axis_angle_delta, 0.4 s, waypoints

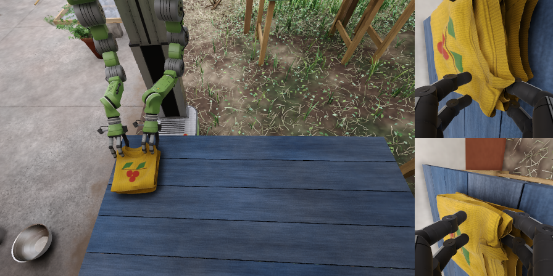R 655 -73 869, 71 9 -69, -69 -6 -72, 45, tips 18 -30 146, 18 31 147, -18 31 146, -18 -30 146. L 640 74 868, 71 -13 -69, -69 2 -72, 34, tips 19 26 147, 18 -24 146, -18 -25 146, -18 24 146. Base. Camera 1160 413 1750, -55 -5 -83, 0 100 -6

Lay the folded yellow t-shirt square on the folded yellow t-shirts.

right position: -2.0 -0.1 -0.1; gripper: 4.5; thumb: 0.0 -0.1 0.0; index: 0.0 0.0 0.0; middle: 0.0 0.1 0.0; ring: 0.0 0.0 0.0
left position: -2.0 -0.2 -0.1; gripper: 3.3; thumb: 0.0 0.0 -0.1; index: 0.0 0.1 0.0; middle: 0.0 0.0 0.0; ring: 0.0 0.0 0.0
base: 0.0 0.0 0.0
